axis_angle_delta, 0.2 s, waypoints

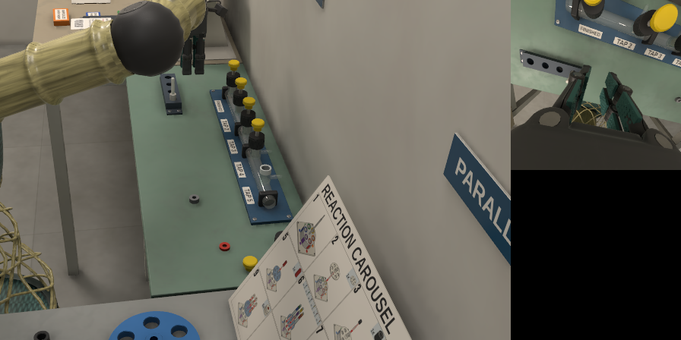R 614 196 151, 0 -1 -100, 14 -99 0, 28. Camera 616 -1268 881, 9 81 -58, 100 -7 7

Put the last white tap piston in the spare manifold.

position: -2.2 3.6 -1.7; rotation: 0.97 0.19 0.16 0.3
